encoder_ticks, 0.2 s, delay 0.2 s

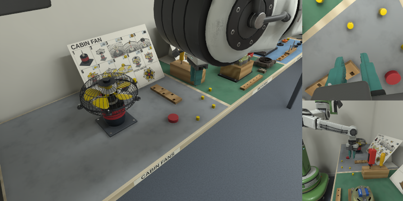R joints 100 80 -103 94 -101 78 -68, 626 -358 107, 0 0 -100, -90 43 0, 27. Torso joints 517. Base. Camera 175 215 531, 65 -48 -59, -63 -78 -7
3184,2958,880,3114,899,2939,1269,27,517,0,0,2048

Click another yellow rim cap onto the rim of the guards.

3198,2913,844,3034,871,2889,1237,27,517,0,0,2048
